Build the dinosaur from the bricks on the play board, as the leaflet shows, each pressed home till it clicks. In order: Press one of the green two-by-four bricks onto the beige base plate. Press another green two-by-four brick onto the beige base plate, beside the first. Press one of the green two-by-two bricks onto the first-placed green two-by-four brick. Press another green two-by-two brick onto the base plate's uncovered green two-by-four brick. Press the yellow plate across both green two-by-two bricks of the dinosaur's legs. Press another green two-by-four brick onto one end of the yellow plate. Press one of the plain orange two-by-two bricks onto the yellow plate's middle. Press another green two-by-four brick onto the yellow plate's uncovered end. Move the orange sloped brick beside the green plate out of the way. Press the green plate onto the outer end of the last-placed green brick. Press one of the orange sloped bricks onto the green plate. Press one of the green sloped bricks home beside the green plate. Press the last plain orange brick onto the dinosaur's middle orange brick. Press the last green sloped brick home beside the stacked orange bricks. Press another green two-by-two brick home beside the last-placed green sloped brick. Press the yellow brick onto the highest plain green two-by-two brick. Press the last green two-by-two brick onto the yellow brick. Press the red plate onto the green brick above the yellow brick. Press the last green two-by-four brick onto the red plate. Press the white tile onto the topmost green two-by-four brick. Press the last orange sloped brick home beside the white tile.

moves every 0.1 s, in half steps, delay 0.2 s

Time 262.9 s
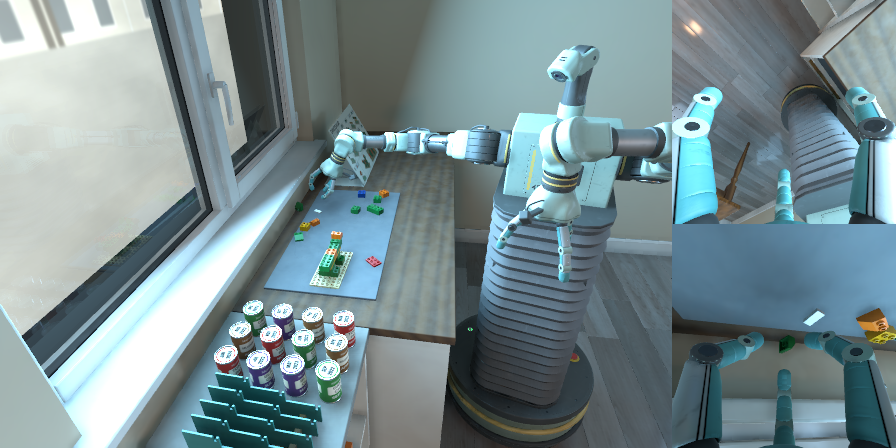C531 R476684634450587504450475417054t500465647i530518647m470518647e576640636 L603625427501600500411500545142t500582647i571459647m429459647e673574432

Re496506502 L504514501e496516502
R502494501e496510502 L502520501e495524503
Re495512503 L503526500e495530503
Re495514503 L502530501e495534503
Re495516503 L504536501e496540502
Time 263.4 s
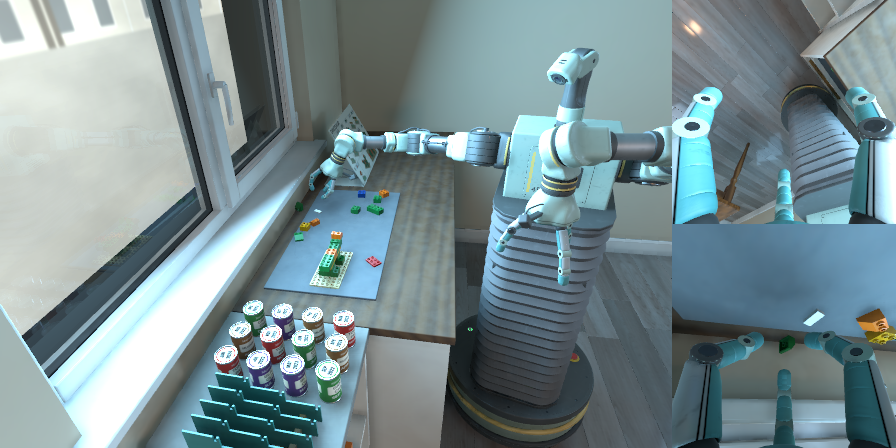C531 R476684634450587504450475417054t500465647i530518647m470518647e576640636 L603628427501600500411500545142t500582647i571459647m429459647e673576432

Re495518503 L504540501e496544502
Re495520503 L504544501e496550502
Re495522503 L504550501e496554502
Re492522504 L503554503e496558502
Re492524504 L503556503e496560502
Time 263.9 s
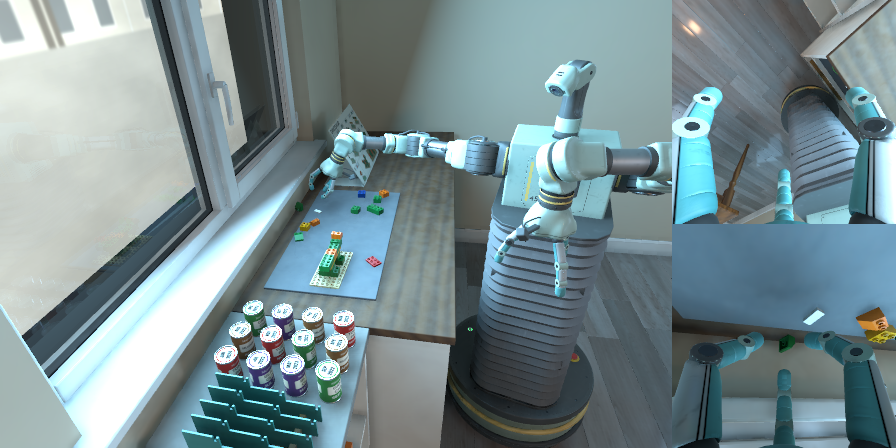C531 R476684634450587504450475417054t500465647i530518647m470518647e575643637 L603636427501600500411500545142t500582647i571459647m429459647e673583432

R503496500e493524502 L502558501e496562502
Re492524501 L503560500e494562501
Re492522501 L503562500e496562499
Re492522501 L504562501e496562499
Re492522501 L504562501e496564499
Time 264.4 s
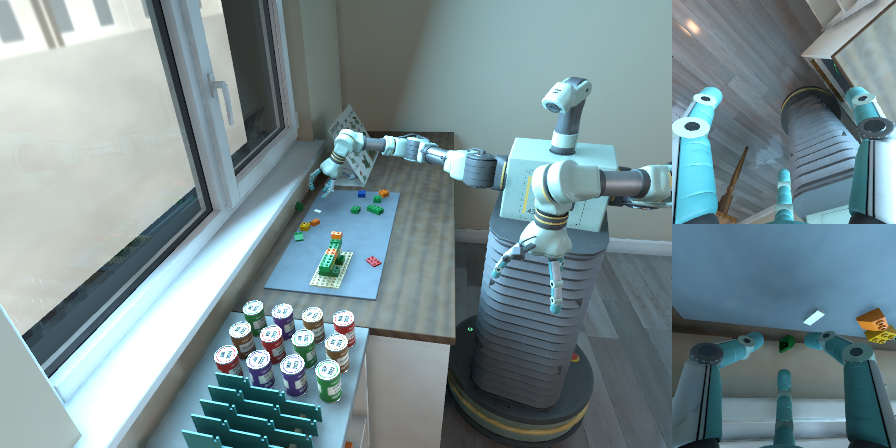C531 R476684634450587504451475417054t500465647i530518647m470518647e574647638 L603647427501600500411500545142t500582647i571459647m429459647e673594432

Re491524498 L503562503e497564500
Re491524498 L502560501e496564502
Re490524497 L502558501e495562503
Re490524497 L502554501e495560503
Re491522495 L504550501e496556505
